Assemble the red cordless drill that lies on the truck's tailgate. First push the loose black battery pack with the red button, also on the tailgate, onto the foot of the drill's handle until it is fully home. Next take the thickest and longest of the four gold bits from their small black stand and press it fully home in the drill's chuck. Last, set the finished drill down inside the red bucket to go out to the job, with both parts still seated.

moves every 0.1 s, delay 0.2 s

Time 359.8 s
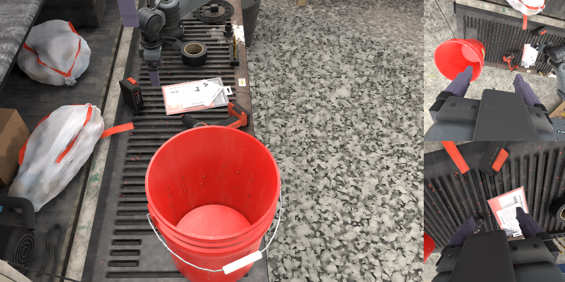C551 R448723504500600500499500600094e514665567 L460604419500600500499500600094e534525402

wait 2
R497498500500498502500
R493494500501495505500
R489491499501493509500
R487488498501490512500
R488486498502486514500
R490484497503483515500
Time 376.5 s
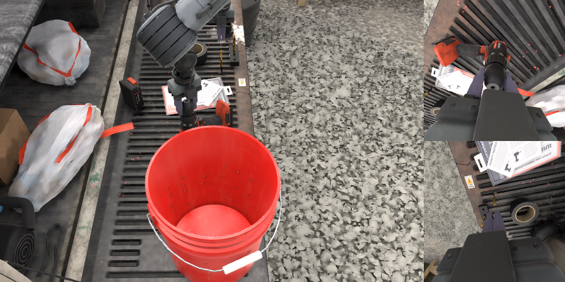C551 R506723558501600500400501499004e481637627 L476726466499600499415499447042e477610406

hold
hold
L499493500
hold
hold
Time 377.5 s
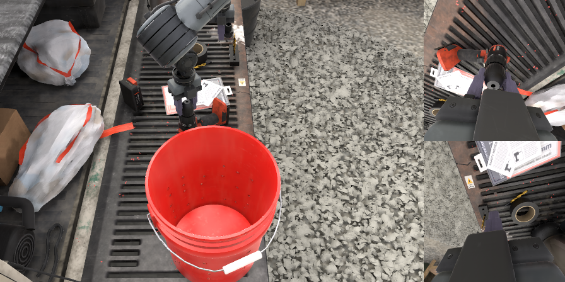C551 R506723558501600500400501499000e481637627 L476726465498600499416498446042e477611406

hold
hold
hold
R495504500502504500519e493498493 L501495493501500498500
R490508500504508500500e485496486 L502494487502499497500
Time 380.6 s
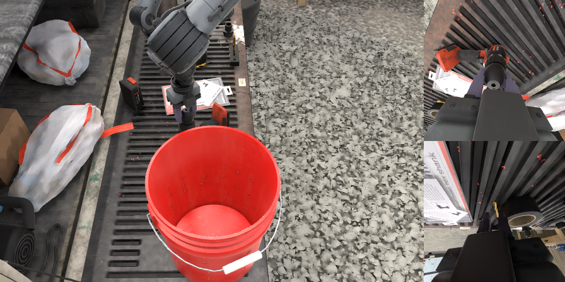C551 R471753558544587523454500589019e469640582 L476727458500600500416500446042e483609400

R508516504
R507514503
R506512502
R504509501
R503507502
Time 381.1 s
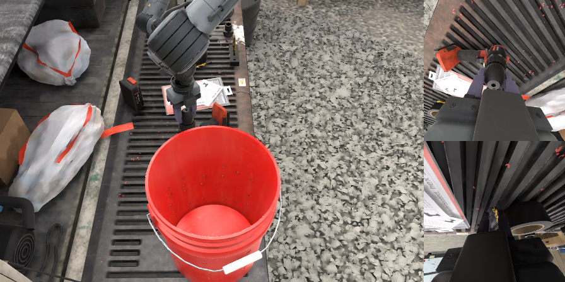C551 R475761560544587523454500589019e474644580 L476727458500600500416500446042e483609400

hold
hold
R500501500500500500481
hold
hold
hold
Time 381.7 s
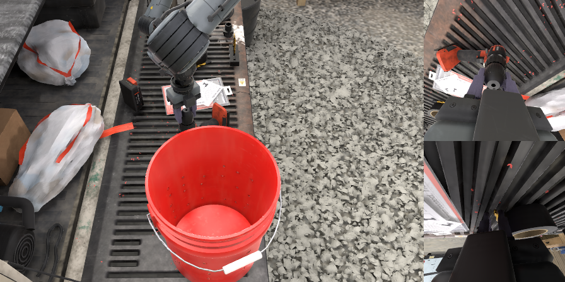C551 R476764561544587523454500589019e475646578 L476727458500600500416500446042e483609400

hold
hold
hold
hold
R498490497 L500500500500500500540
R496478496 L500499500500501500540
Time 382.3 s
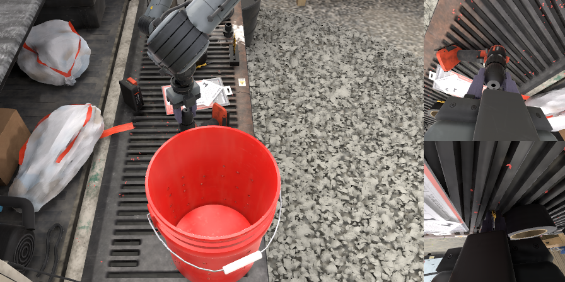C551 R476764561544587523454500589009e475646578 L476727458500600500416500446042e483609400

R492470498500499501500 L500489500500505499540
R492468498499498502500e483481527 L500478500500509499540
R495473497496495506500e486481533 L499467499500514499540
R499480500494492510500 L499464500500517499540
R502485502492491512500 L494472509500519499500
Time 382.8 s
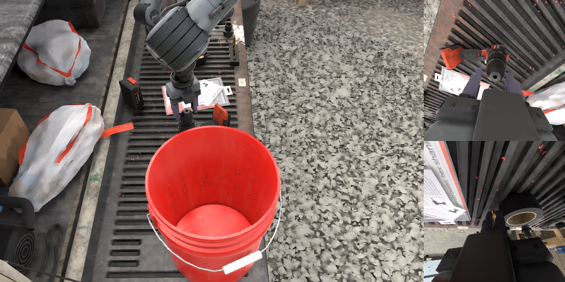C551 R473751560540589523451500587009e469640588 L476721458500600500411500455061e483607399

R502487501491490513500 L485482516500519499500
R501487502491490512500 L475492525500519500500
R501487501490490511500 L471499529499519500500
R502487501490490511500 L469502532499519500500
R502486500489490511500 L469502532500519500500e472498536
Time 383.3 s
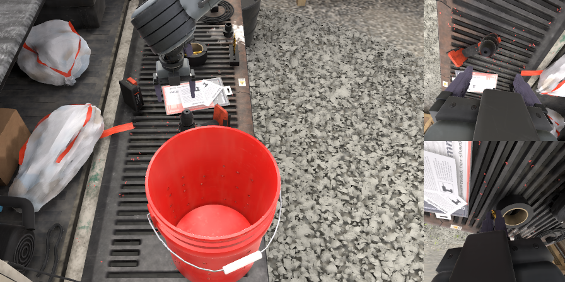C551 R473742560516598513436500577009e467632609 L468710466500600500401500489094e476600402

R502486499489490511500 L469502531500519500500
R503486500489490511500 L468503531500519500500
R503486500488490510500 L469505532500519500500
R503486500487490509500e517484535 L469506532500519500500
R503486500487490509500 L469507532500519500500
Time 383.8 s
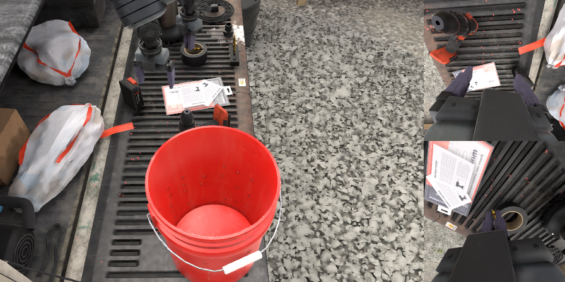C551 R475735560494600493422499563009e473626627 L450712484500600500403501526094e462600422

R503486499487490509500 L469508531500518500500
R504485499486490508500 L470510531500518500500
R504485499486490507500e533493531 L470510531500519500500
R503485499486490507500 L471509530500518501500
R504485499485490507500 L473508527500516501500
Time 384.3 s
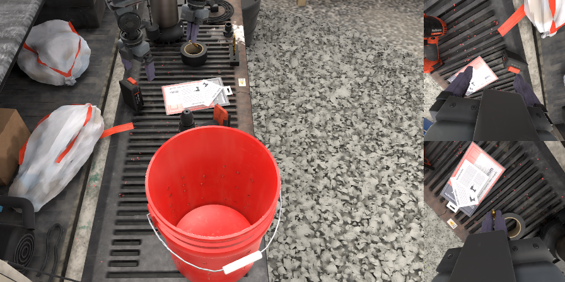C551 R477727560482593467412500547009e484618645 L433717501501600499419501558094e454602444

R505484499485490506500 L479506521500512500500
R505484500485490505500e524492516 L486504514500508500500
R506484499485490505500e524494514 L493502506500504501500
R506484499485490505500
R506484499485490504500 L500500499500500500500
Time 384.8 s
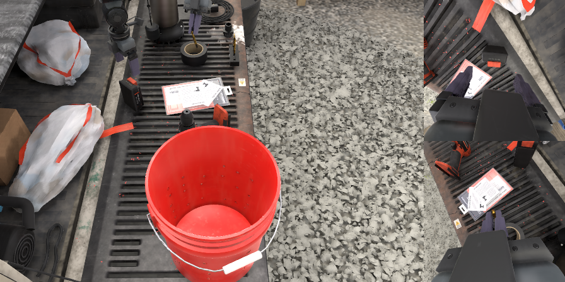C551 R479718559481578440405500530009e498614657 L422720513501600499435501576094e452605463

R506484500485490503500
R506485500486491502500 L500500500
R506487501487492501500
R504489500490493501500
R503492500493495501500
